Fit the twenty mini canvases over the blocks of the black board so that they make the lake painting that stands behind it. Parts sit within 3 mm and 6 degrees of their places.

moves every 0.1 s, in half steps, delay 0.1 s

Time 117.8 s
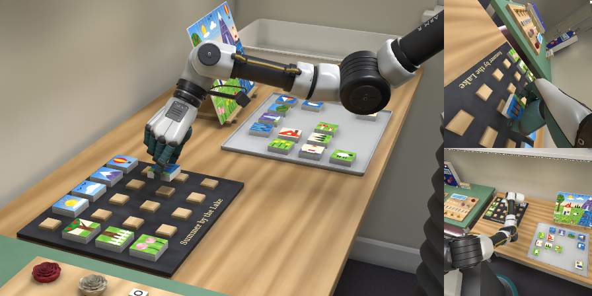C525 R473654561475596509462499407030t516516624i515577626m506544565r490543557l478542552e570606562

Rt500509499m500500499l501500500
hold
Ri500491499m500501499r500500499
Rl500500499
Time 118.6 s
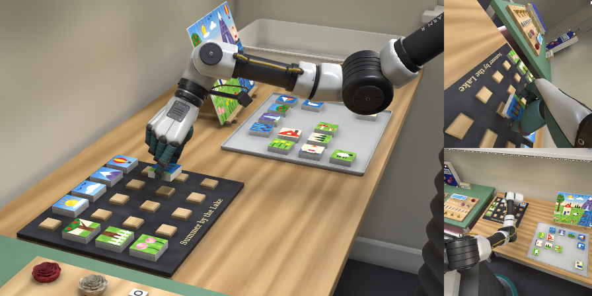C525 R474653560474596510462499407030t515516624i514577626m506545564r490543557l478541551e570606562

Rt500507499i501493499r500500501l500500501
Rm500500501
hold
Rt500508499i501492499
Rt500510499i501491499
Rm500500499r500500499l500500499
hold
Rm500500498
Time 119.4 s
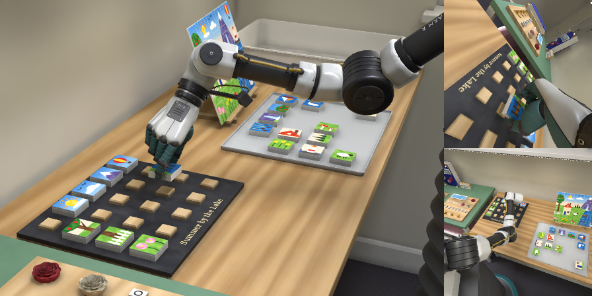C525 R474653560474596510462499407030t515516624i515577625m506545564r490543557l478541552e570606562

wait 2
R504496501t500508499
hold
Ri501492499m500500501
hold
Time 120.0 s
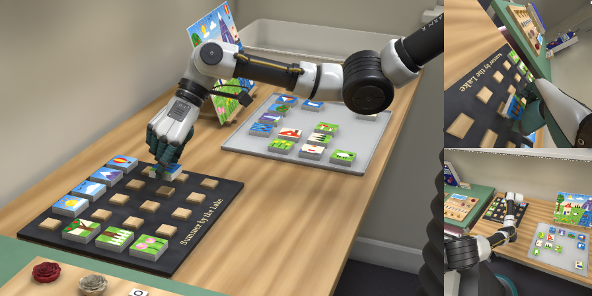C525 R474653560474596510462499407030t515516624i515577625m506545563r490542557l478541551e571606562

hold
R501510496
R501524496
R501532496
R502530499
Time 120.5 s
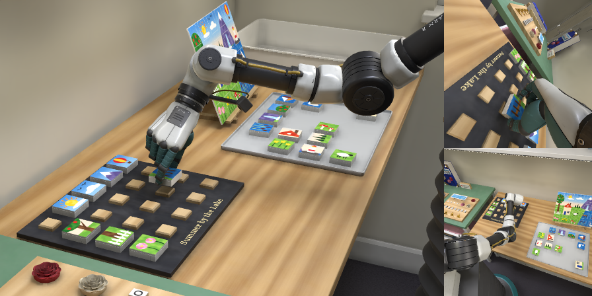C525 R474657560475596510462500407030t515516624i515577625m506545564r490542557l478541551e570606562

R502528499
R502524499t501506499i501493499
R503516497t500502500i500498500
R503508497t500499500i500501500
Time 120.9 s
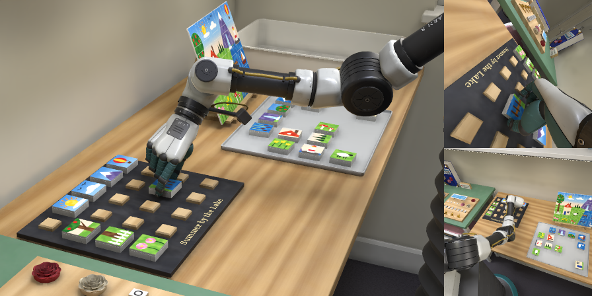C525 R474663560475596510462499407030t515516624i515576625m506545564r490542557l478541551e569606560

Rt500497500i500504500
Rt500496500i500504500
hold
Rt500499500i500502500m500499503r500499502l501499502
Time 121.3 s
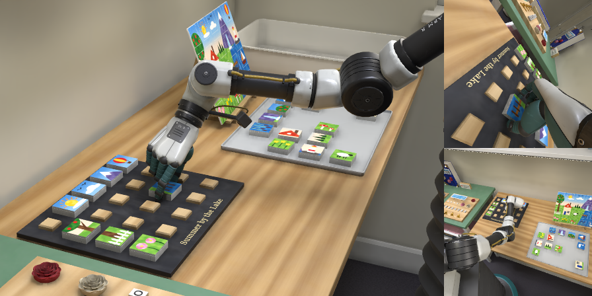C525 R474664560474596510462499407035t515512624i515580626m506545564r490542557l478541551e569606560

Rm500499507r500499504l500499503
R502490499m500499507
R502482499m500500506r500497504l501499506
R502472500m500500504r500499505
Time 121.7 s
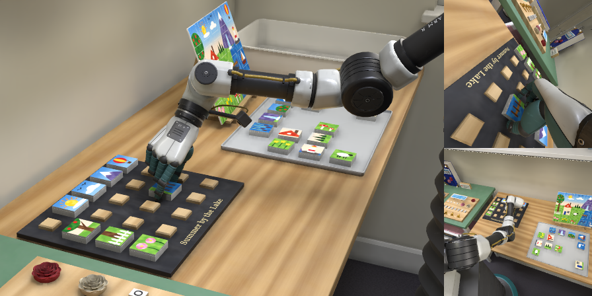C525 R474663560474596510462499407036t515512624i515582626m506544570r490541560l478540554e569606560

R502464499m500500503l501499504
R506460501500504500500r500501503
R515462506500514500500l500500501
R531472516499530498500
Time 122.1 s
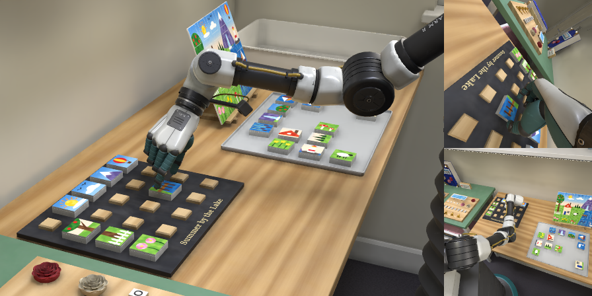C525 R474657560475596510460500408036t515512624i515582626m506544574r490540565l479539559e571607561

R545484525499548496500
R557494535497564495500
R567496539495574497500
R572496542495580497500
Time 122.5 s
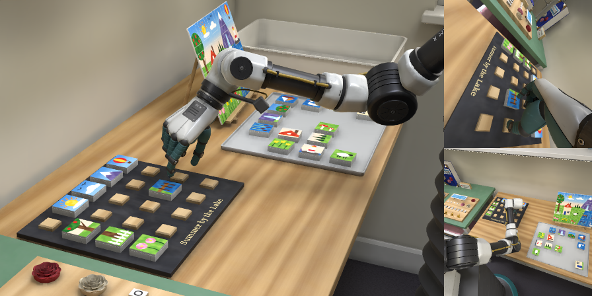C525 R484654566482597517431500428036t515512624i515582626m506544574r490540566l479539560e584614567

R573498545493582496500
R571498546493582496500
R573498549492584498500
R574496549492586498500
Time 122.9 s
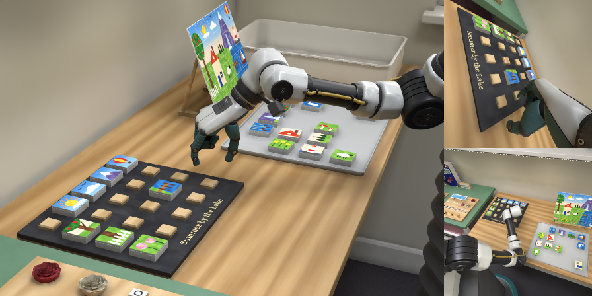C525 R499654576495598519403499477036t515512624i515582626m506544574r490540566l479539560e602618574

R578498550492588500500
R578498552494590501500
R578498552494590501500
R580498552493592502500
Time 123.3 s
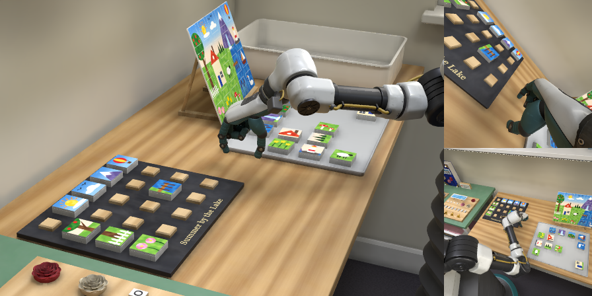C525 R515654587504599513407499537036t515512624i515582626m506544574r490540566l479539560e614618578

R582498553493592504500
R583498555495592505500
R583498555495592505500
R584500553497590505500
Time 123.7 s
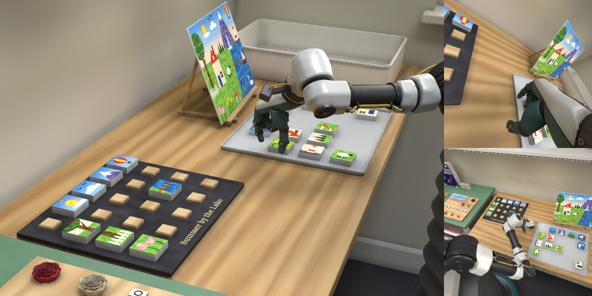C525 R531654598505600504448499585036t515512624i515582626m506544574r490540566l479539560e621615584

R582498553497590505500
R578504550499586504500
R572510544499578504500
R559518535500564502500
